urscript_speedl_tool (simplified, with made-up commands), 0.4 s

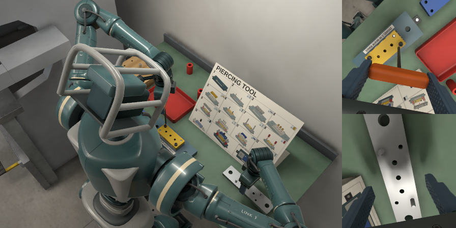R 274 1103 489, 1 100 -1, -75 0 -66, 76. L -47 929 755, 0 100 1, 21 -1 98, 79. Base. Camera 1160, -2 80 60, 100 2 0

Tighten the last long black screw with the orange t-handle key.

right: speedl(in_tool([0.000, 0.000, 0.000, 0.00, 0.00, 0.00]), a=5)
right: rq_move(79)
left: speedl(in_tool([0.011, 0.015, 0.012, 0.01, 0.00, -0.23]), a=5)
left: rq_move(93)
set_base([0.000, 0.000, 0.000])
